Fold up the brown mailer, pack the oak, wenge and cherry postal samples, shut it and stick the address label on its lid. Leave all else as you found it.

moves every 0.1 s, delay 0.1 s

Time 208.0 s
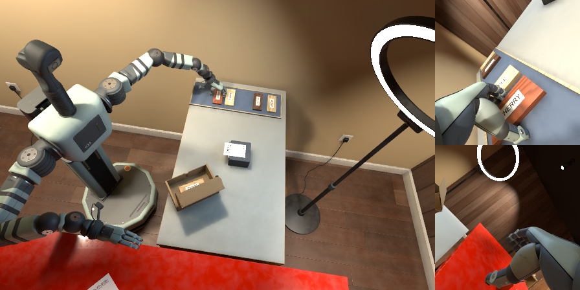C560 R443753298557581484578441479066t512500605i517579605m504578605r490579602e329739294 L525824529500600500401500514063t513498604i518423605m503422605r489422602e439747520

Lt500494500i500506500m500510500r500510500
Lt499500500i500501500m500505500r500505500
Lt500494500i500502500m500499500r500500499
Lt500486500i500506500m500500499r500500499
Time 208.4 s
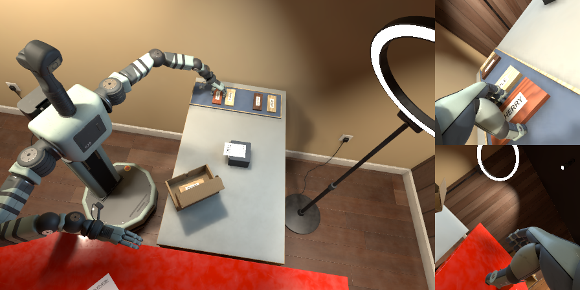C560 R443753297557581484578441479066t512500605i517579605m504578605r490579602e329739294 L526824529500600500401500514052t513494604i518429605m503429605r489429602e439747520

Lt501480498i500509499m500502499r500501500
L499496500i500510499m500505499
L499484500t501482498i500511500m500506500r500503500
L499469499t500482498
L498455497
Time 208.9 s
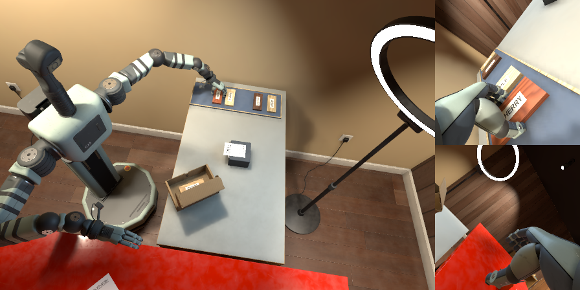C560 R443753297557581484578441479066t512500605i517579605m504578605r490579602e329739294 L526821529500600500401500514050t513492604i518429605m503429605r489428602e438747521

L496451493i500512499
L493461479500504500500
L489475464500508499500
L485487451499512499500e485499508
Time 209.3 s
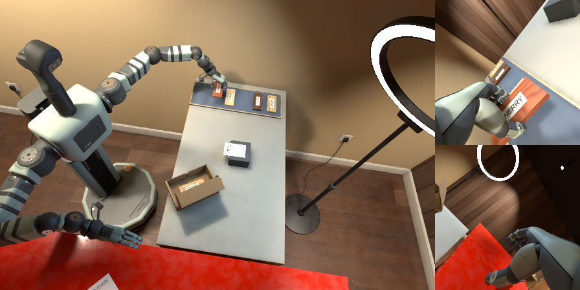C560 R443753298557581484578441479066t512500605i517579605m504578605r490579602e329739294 L524804525500600500401500516050t513492605i518430606m503429605r489429602e434745523

L482494444498513499500e487498507
L481498441498513499500
L481499441499513498500
L481498440499514498500
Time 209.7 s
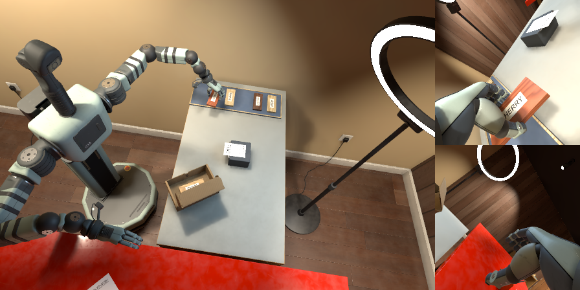C560 R443753297557581484578441479066t512500605i517579605m504578605r490579602e329739294 L518801503502600498406502533050t513492605i518430606m503429605r489429602e428745526

L481498440498514499500
L482498441498514499500
L482499441498514499500
L482498442498513499500
